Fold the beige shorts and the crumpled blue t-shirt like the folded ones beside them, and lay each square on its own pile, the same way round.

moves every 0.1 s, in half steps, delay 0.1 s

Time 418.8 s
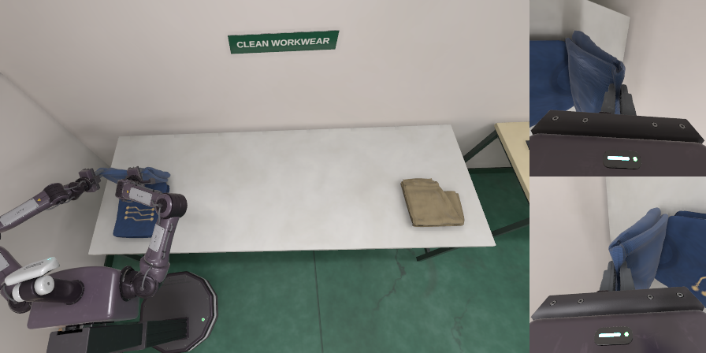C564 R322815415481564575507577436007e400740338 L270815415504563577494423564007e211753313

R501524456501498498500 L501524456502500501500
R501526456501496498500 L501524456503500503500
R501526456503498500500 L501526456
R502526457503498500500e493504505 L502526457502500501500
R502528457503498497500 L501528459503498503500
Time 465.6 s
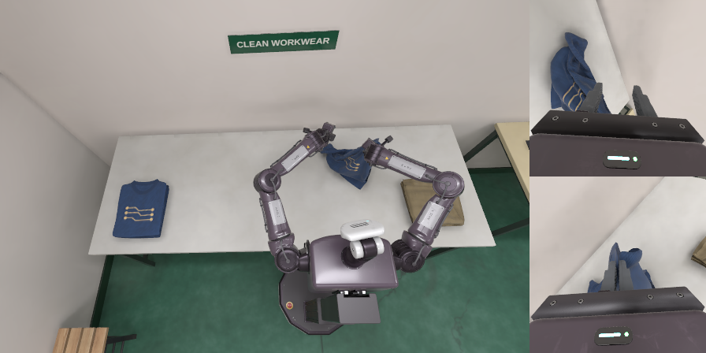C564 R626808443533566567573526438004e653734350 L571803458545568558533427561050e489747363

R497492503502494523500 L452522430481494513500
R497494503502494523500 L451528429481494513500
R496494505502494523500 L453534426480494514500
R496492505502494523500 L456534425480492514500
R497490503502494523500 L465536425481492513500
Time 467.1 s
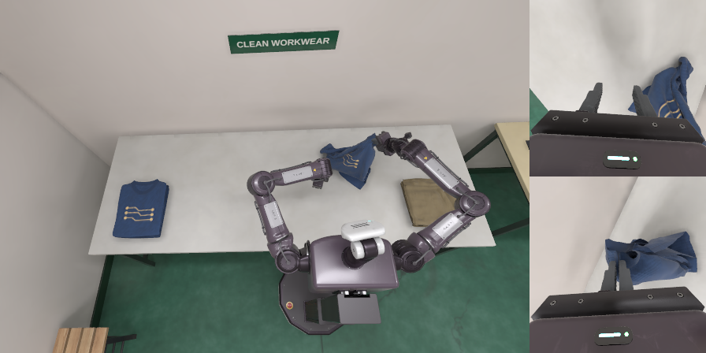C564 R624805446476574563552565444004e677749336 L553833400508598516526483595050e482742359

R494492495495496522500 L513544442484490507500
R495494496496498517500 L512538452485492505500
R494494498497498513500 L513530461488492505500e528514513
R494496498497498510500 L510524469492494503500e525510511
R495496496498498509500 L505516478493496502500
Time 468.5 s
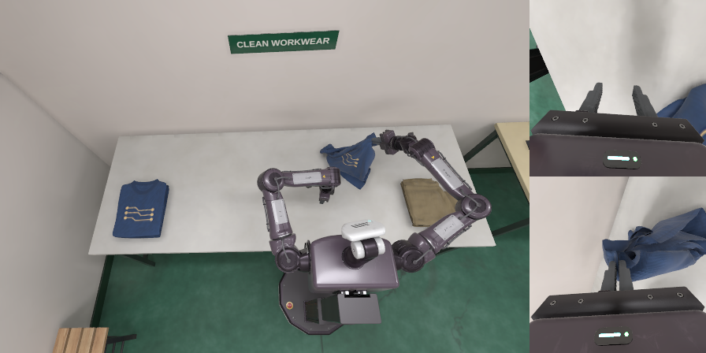C564 R623803446459571558541571442004e680753335 L558846386500600500517500599050e492749365

B509494500
B520487501
L503500503 B529480501
B536475502
B539473502
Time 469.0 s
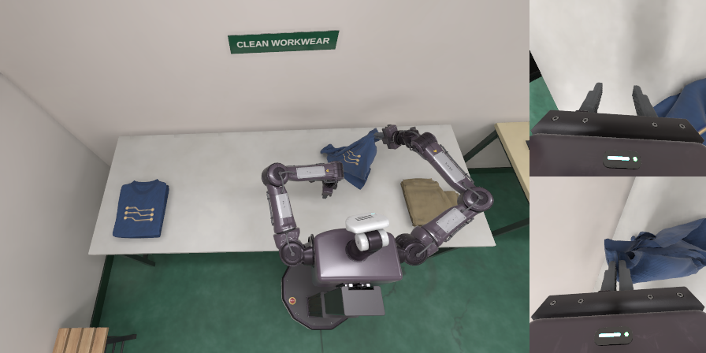C564 R628803455459571558541571442004e685753343 L564846395500600500517500599050e498749372

B540473501
L497496492 B538474501
B533477502
B525482502
B516489501
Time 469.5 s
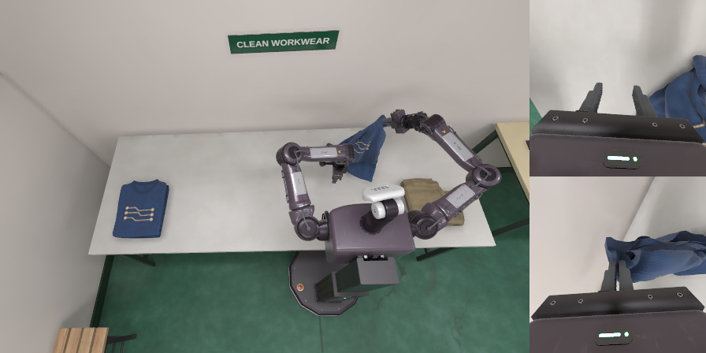C564 R643804477458571557541571443004e699753364 L578846416500600500516500599050e511749393

B507496500
hold
hold
hold
hold
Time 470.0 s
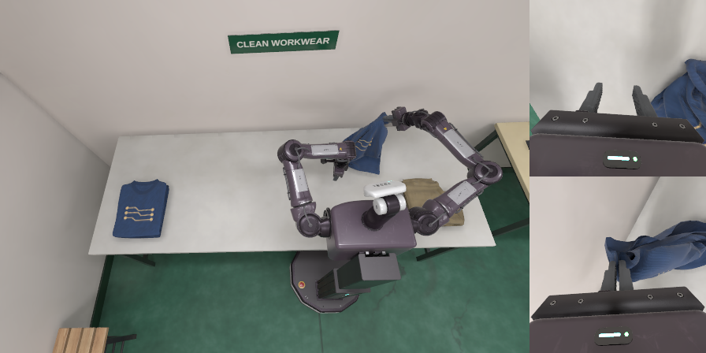C564 R643802479459571557542571443004e702753369 L579845418500600500516500599050e513749397

hold
hold
hold
hold
hold
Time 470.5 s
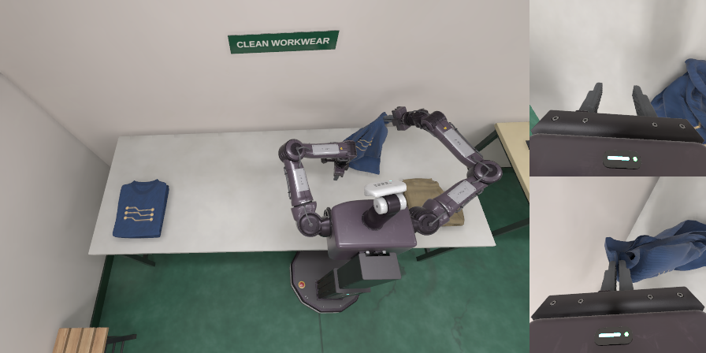C564 R644803480458571557541571443004e702753369 L580846419500600500516500599050e514749397

hold
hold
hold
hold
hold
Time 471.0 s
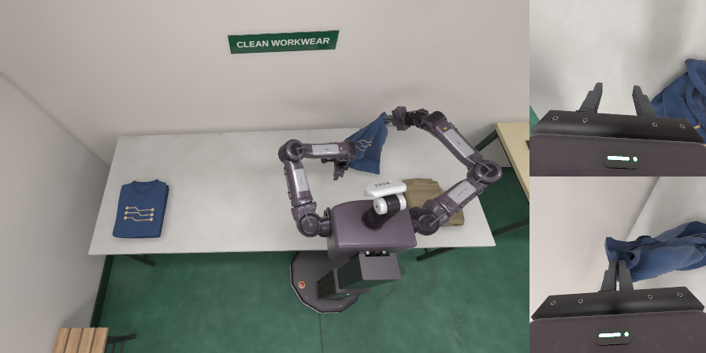C564 R644803480458571557541571443004e702753369 L580846419500600500516500599050e514749397

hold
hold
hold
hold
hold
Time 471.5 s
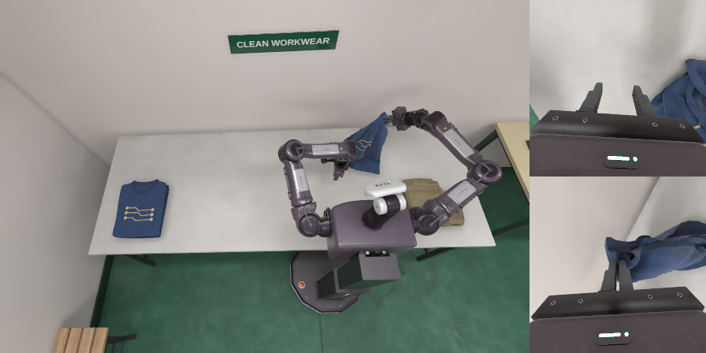C564 R644803480458571557541571443004e702753369 L580846419500600500516500599050e514749397

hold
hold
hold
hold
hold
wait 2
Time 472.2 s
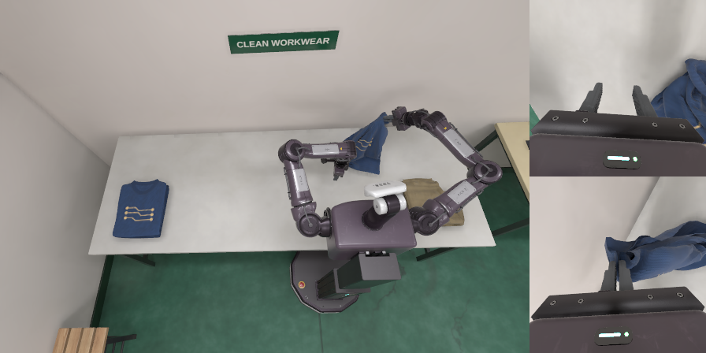C564 R644803480458571557541571443004e702753369 L580846419500600500516500599050e514749397

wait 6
R497498497
R495498496 B500499500
R493498496 B500498500
R490496497 B501496500
R485496495 B501494500
R485498495 B501493500
R484498494 B501492500
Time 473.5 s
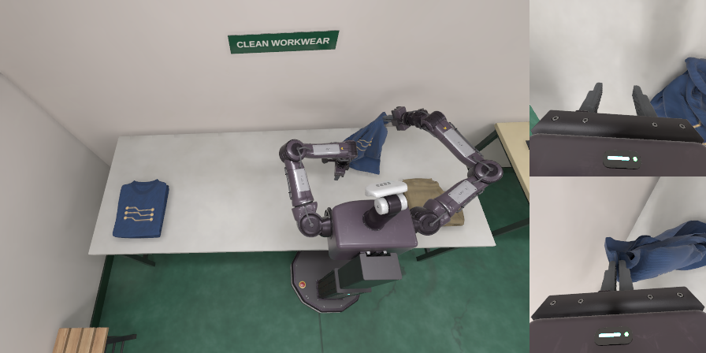C564 R643803480458571557541571443004e703752370 L581846419500600500516500599050e516749398

R477496493 B501490500
R474498493 B502489500
R474498493 B502488500
R471498494 B502488499
R470498492 B502487500
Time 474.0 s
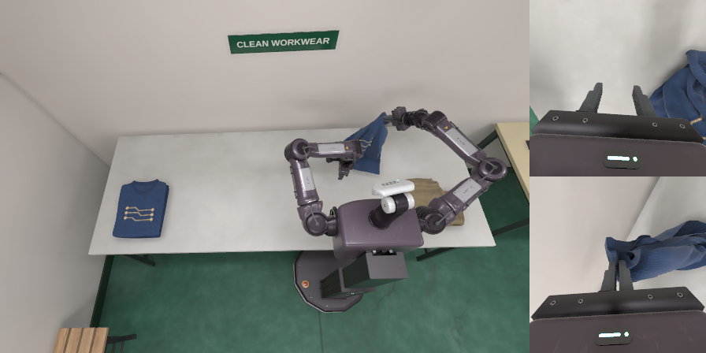C564 R644803480458571557541571443004e708752372 L587846420500600500516500599050e521749399

R468496491 B502486500
R467496493 B502485500
R467498493 B502484500
R467498493 B502484500
R467498493 B502484500
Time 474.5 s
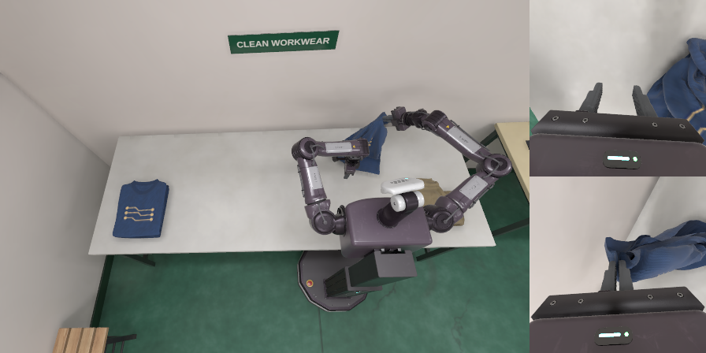C564 R643803480459571557541571443004e713751376 L595846421500600500516500599050e529749400

R465496491e481488516 B502484499
R464496493 B502484500
R467496493 B503485500
R467498493 B503485500
R467498493 B502485500
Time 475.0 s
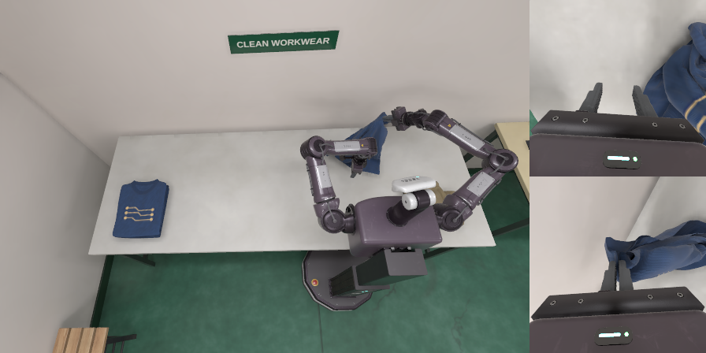C564 R643803480458571557541571443004e719749380 L604846422500600500516500599050e538749401

R470498492 B501486500
R471496491 B502487500
R472496492 B502487500
R473498495 B502488500
R477500496 B501490499
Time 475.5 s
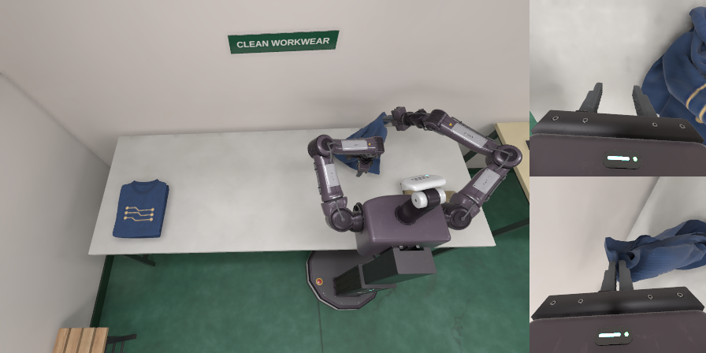C564 R643803479458571557541571443004e723748385 L612846424500600500516500599050e546749402

R481498494 B501491499
R482496493 B501492500
R484496494 B501494501
R487498497 B501495500
R490498497 B501496500
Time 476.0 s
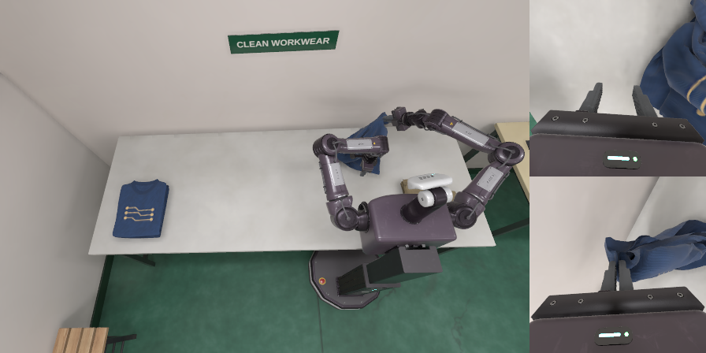C564 R643803479458571557541571443004e726748387 L617846424500600500516500599050e551749403

R494496498
hold
hold
hold
hold
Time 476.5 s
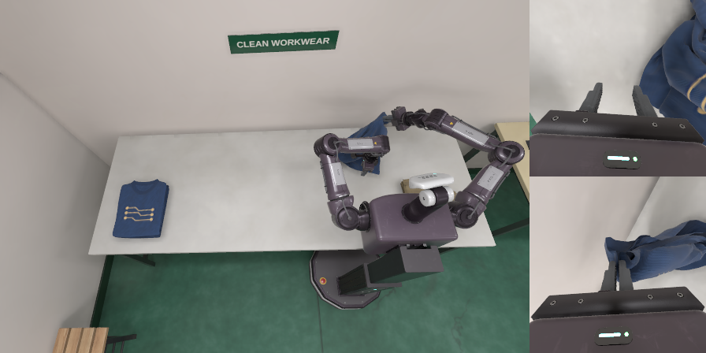C564 R643803480459571557541571443004e726748388 L618846425500600500516500599050e552749403

hold
L504504501501496498500
L510508503501490496500
L516512509501482496500
L524518512502476494500
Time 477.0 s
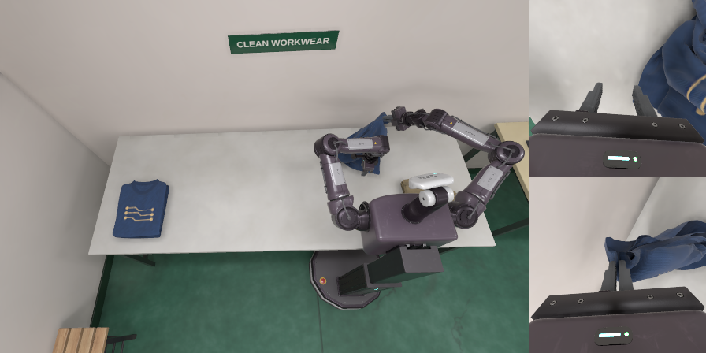C564 R643803480459571557541571443004e726748388 L619847425501600500512500599050e552750404

L529522515502474491500
L530524518503472490500
L530524518503470490500
L531524516503470490500
L531524516502470491500
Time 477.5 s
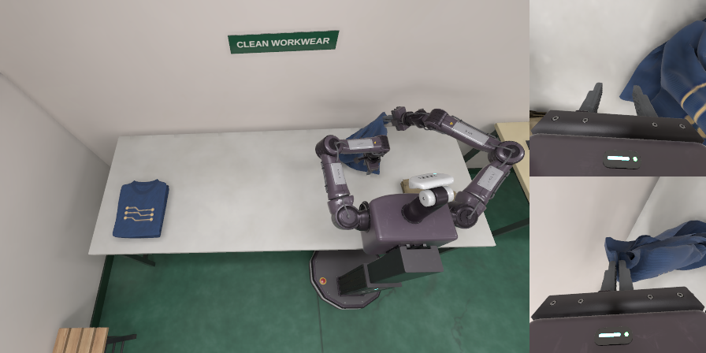C564 R643803480459571557541571443004e726748388 L627853430509600504486498599050e555757406

L533524517502470491500
L531524519503470490500
L530524518503470490497e522524505
L530524518503470490500
L530522518505472491500
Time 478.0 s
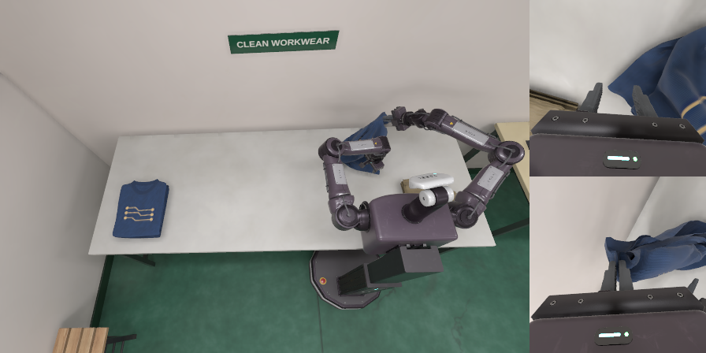C564 R643803480459571557541571443004e726748388 L636861436515598509458498591050e560765408

L528520516504474493500
L525518514502476491500
L518514510502480494500
L510510506501488496500
L503502503503494497500
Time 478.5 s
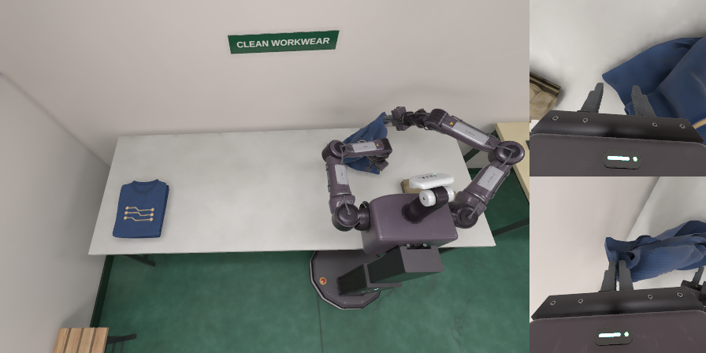C564 R643803480459571557541571443004e726748388 L644866441519597516437500578047e565772409

L498500499501498498500
hold
hold
L502512501
L503526505499500502500
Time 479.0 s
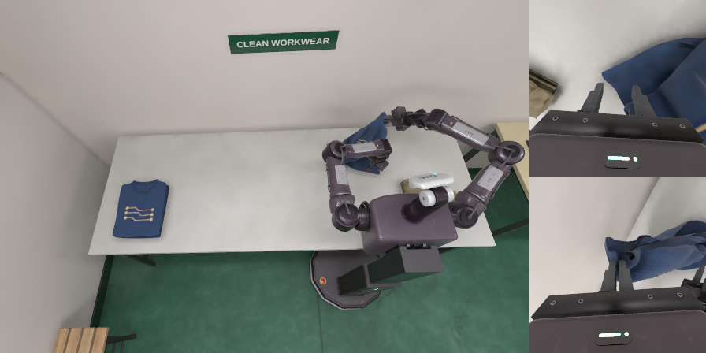C564 R643803480459571557541571443004e726748388 L645867441520597517435500576047e565773409

L505538507
L508544507499500502500
L508546507
L508544507499500502500
L505538507e534520497
